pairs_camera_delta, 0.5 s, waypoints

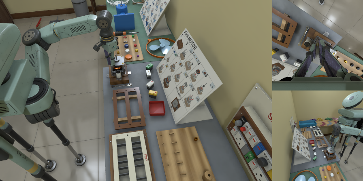R -136 -161 997, 4 66 75, -62 -57 53, 8. Base. Camera 770, -4 -66 -75

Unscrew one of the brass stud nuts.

position x=+0 y=+0 z=+0 rotation rx=+0.0 ry=-0.3 rz=-0.3 grip=-3 | base forward=+0 left=+0 turn_left=+0.0
